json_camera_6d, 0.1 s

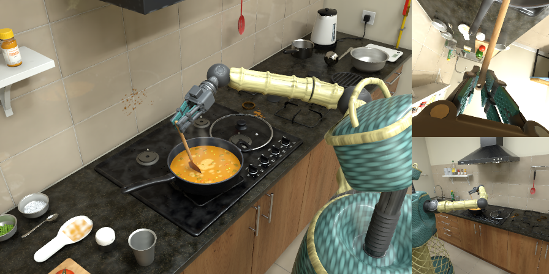R -88 -46 1391, -58 74 -35, 77 37 -52, 15. Base. Camera 1098, -1 -81 -58
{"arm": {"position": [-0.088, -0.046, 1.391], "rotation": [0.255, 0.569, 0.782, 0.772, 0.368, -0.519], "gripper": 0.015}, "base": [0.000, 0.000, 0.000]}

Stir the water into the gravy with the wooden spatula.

{"arm": {"position": [-0.069, -0.050, 1.397], "rotation": [0.255, 0.570, 0.781, 0.770, 0.369, -0.521], "gripper": 0.000}, "base": [0.000, 0.000, 0.000]}
